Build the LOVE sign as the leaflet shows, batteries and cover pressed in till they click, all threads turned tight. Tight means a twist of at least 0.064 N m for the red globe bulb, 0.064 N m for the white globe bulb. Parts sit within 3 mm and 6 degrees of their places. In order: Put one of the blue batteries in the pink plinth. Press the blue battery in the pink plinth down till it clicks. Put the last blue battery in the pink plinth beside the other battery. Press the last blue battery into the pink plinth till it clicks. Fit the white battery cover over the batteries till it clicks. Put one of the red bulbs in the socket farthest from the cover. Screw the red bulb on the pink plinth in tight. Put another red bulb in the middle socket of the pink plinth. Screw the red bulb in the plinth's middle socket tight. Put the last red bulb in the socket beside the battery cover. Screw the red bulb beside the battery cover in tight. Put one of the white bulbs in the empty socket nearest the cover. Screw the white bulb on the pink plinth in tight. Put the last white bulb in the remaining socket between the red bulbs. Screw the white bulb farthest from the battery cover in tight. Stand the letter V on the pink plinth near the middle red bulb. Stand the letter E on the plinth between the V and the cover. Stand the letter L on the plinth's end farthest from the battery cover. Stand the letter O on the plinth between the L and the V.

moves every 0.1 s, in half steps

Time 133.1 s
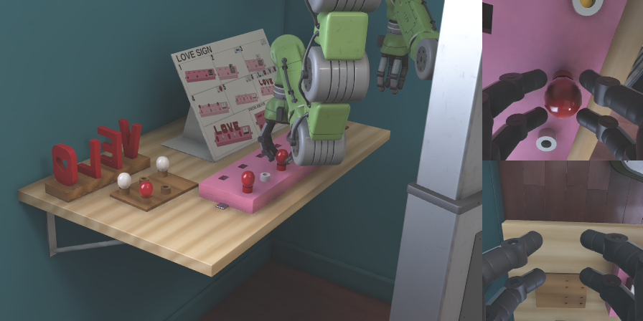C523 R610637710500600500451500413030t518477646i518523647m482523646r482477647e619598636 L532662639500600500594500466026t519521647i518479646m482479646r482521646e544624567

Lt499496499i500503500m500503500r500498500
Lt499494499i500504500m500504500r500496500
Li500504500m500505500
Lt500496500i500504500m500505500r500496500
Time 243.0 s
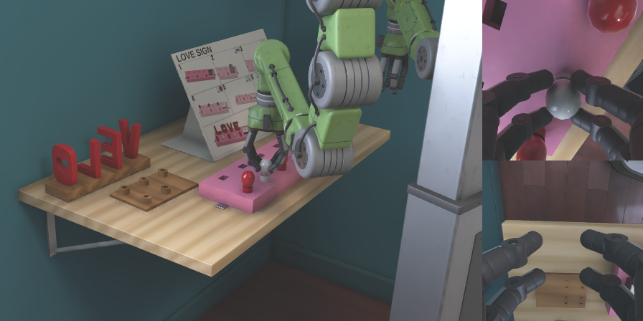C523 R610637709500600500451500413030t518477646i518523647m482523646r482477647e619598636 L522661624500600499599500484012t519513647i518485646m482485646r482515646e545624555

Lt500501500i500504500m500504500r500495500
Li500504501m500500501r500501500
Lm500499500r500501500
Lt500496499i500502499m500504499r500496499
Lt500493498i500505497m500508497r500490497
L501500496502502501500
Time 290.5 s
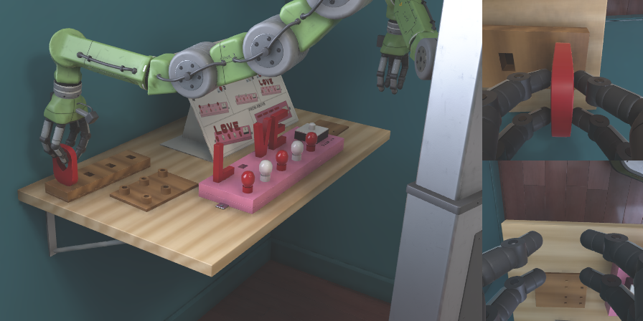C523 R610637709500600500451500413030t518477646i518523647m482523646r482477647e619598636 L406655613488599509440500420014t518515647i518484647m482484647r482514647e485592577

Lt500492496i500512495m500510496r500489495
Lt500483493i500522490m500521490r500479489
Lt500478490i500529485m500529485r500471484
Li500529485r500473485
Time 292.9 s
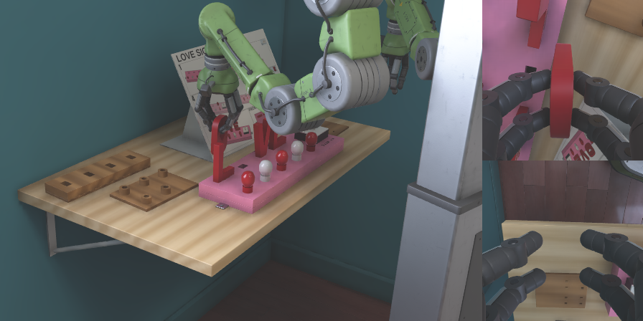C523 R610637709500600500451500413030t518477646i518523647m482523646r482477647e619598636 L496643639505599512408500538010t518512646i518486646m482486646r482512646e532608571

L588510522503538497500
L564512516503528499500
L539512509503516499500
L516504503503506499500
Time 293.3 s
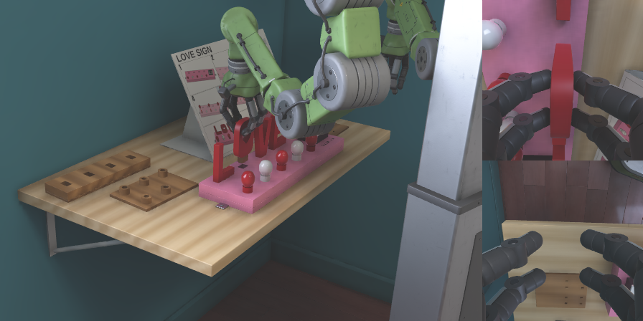C523 R610637709500600500451500413030t518477646i518523647m482523646r482477647e619598636 L508645642508599513416500554010t518512646i518486646m482486646r482512646e536610569

hold
hold
hold
hold
hold
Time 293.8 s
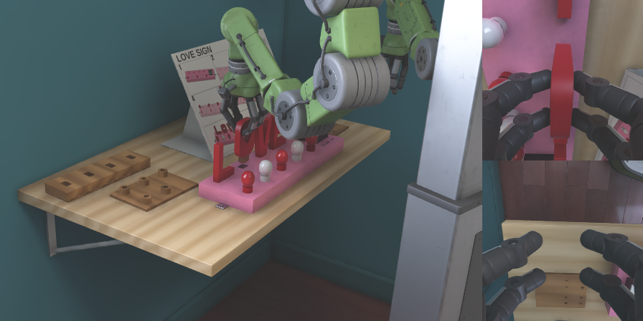C523 R610637709500600500451500413030t518477646i518523647m482523646r482477647e619598636 L508645642508599513416500554010t518512646i518486646m482486646r482512646e536610569

L498498495
hold
hold
hold
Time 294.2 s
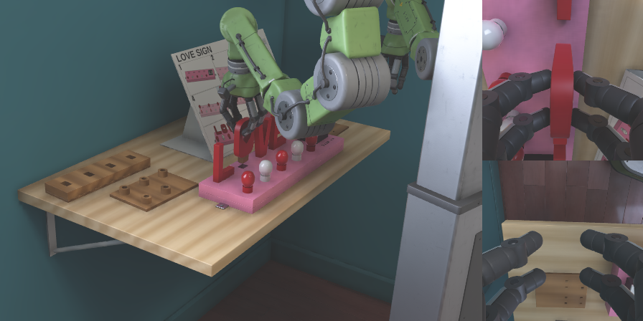C523 R610637709500600500451500413030t518477646i518523647m482523646r482477647e619598636 L508645642508599513416500554010t518512646i518486646m482486646r482512646e536610569

L500510500498500499500r500475487
L500522500496498501500
L501524498
L501520498
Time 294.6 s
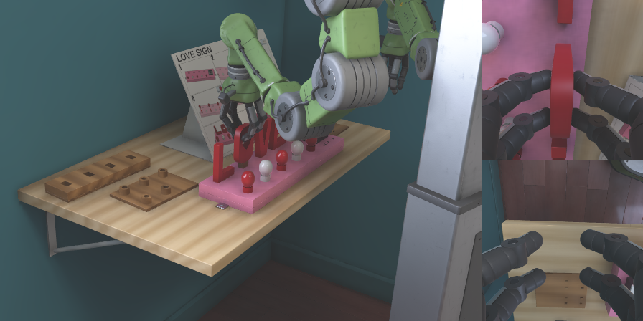C523 R610637710500600500451500413030t518477646i518523647m482523646r482477647e619598636 L508650642508599511415501553010t518512646i518486646m482486646r482512646e536611570

L501518498
L501518498
L499512497
hold
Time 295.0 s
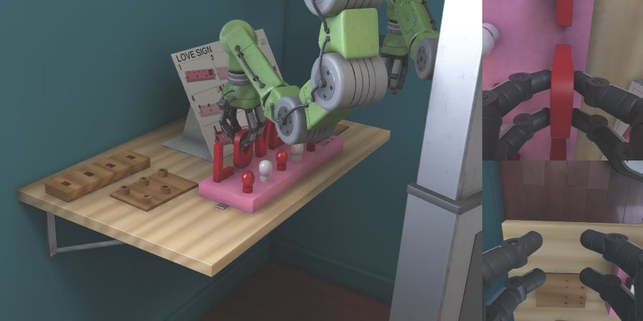C523 R610637709500600500451500413030t518477646i518523647m482523646r482477647e619598636 L508653642508599511415501553010t518512646i518486646m482486646r482512646e537613569

hold
Lt500485493i500523489m500521490r500481491
Lt500495498i500508497m500508498r500493498
Lt500501500i500499500m500499500r500501500
Lt500501500i500499500m500499500r500501500
Lt500502500i500498500m500498500r500501500
Lt500502500i500498500m500498500r500502500
Lt500503500i500497500m500497500r500503500
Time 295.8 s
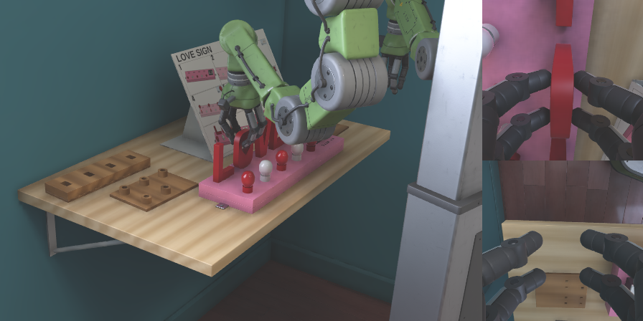C523 R610637709500600500451500413030t518477646i518523647m482523646r482477647e619598636 L508653642508599511415501553016t518515646i518483646m482483646r482514646e537613569

hold
Lt500502500m500499500r500503500
Lt500502500r500503500
hold
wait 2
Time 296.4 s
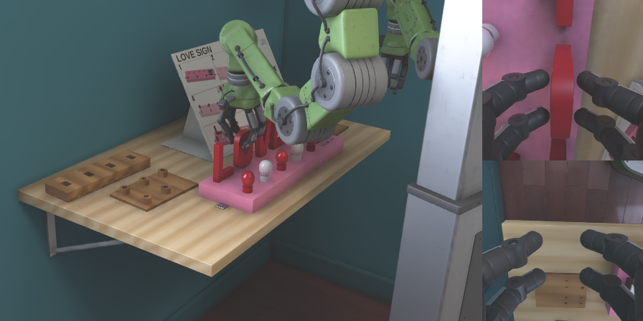C523 R610637709500600500451500413030t518477646i518523647m482523646r482477647e619598636 L508653642508599511415501553022t518519646i518481647m482481646r482519646e537613569

L501476498
L498450493
L484432478497500501500
L466426457495500502500m500499500
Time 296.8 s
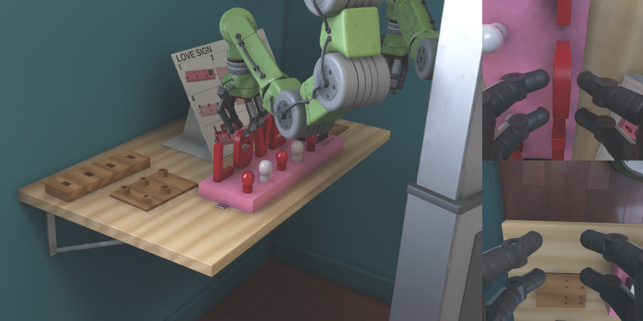C523 R610637710500600500451500413030t518477646i518523647m482523646r482477647e619598636 L506644640507599511415501553022t518519646i518481647m482481646r482519646e536609569

L445434432492500506500
L432448415489500507500
L428460409489500507500
L432472415489500507500
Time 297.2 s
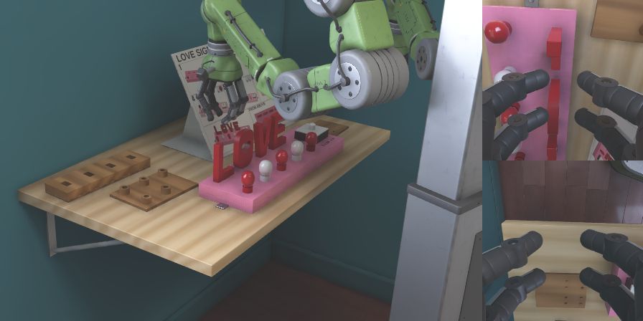C523 R610637709500600500451500413030t518477646i518523647m482523646r482477647e619598636 L493632624503600505415500553022t518519646i518481647m482480646r482519646e535598564

L445486432492500506500e500466481
L461498453492500504500e499484489
L481502474e499498496
L495502490e501502498
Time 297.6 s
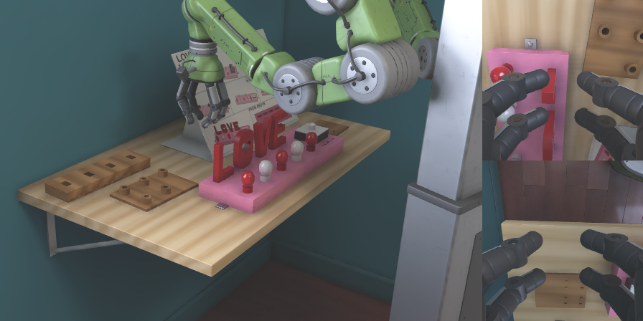C523 R610637709500600500451500413030t518477646i518523647m482523646r482477647e619598636 L484631614501600500415500553022t518519646i518481647m482480646r482519646e535594562

L499498497499500502500e500500500
L501500498
hold
hold
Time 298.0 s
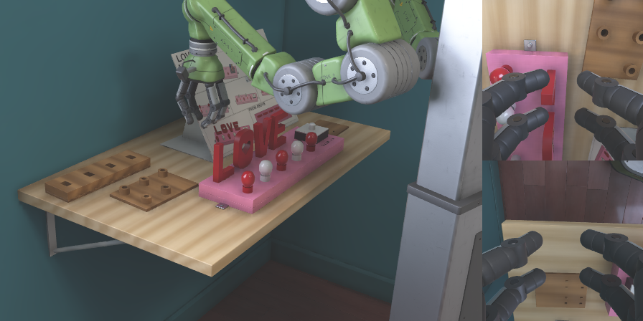C523 R610637709500600500451500413030t518477646i518523647m482523646r482477647e619598636 L484631613500600500415500553022t518519646i518481647m482480646r482519646e535594562

hold
hold
hold
hold
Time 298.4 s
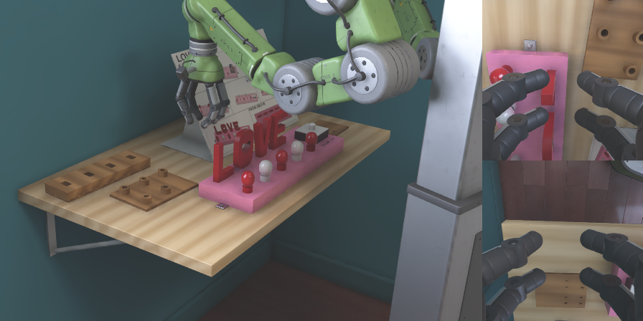C523 R610637709500600500451500413030t518477646i518523647m482523646r482477647e619598636 L484631613500600500415500553022t518519646i518481647m482480646r482519646e535594562

hold
hold
hold
hold
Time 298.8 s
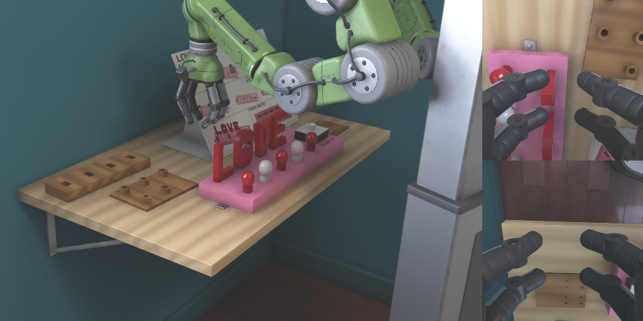C523 R610637709500600500451500413030t518477646i518523647m482523646r482477647e619598636 L484631613500600500415500553022t518519646i518481647m482480646r482519646e535594562

done
